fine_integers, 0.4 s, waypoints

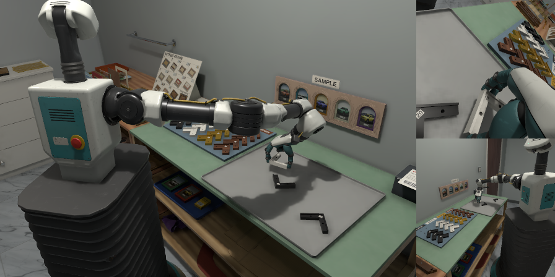R 302 -615 62, 1 3 -100, 39 92 3, 69, tips 16 5 125, 24 89 125, 6 89 125, -10 43 56, -22 41 51. Base. Camera -782 -630 754, 85 23 -47, 23 -97 -6
30164,-61502,6194,6154,30710,436,6879,1620,499,12457,2395,8877,12548,621,8877,12509,-982,4309,5568,-2172,4144,5084,0,0,0

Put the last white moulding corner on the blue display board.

30246,-61524,6138,6152,30716,452,5397,1720,4199,11857,2270,7024,12437,625,6930,12170,-997,4251,5584,-2102,4058,5165,7022,8947,-613
